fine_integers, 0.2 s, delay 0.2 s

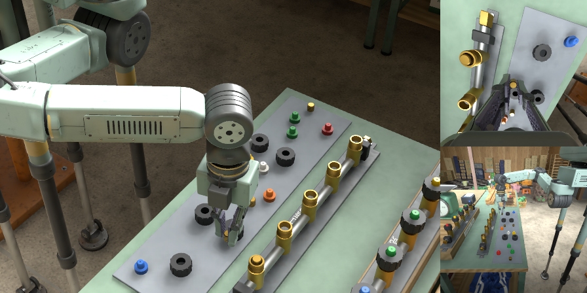R 594 -151 72, 0 0 -100, -97 -26 0, 13. Camera 985 -719 916, -42 59 -69, 82 58 0
59374,-15111,7165,-24914,19072,7,1253

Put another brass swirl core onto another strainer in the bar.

65199,-11321,11884,-24926,19079,7,794
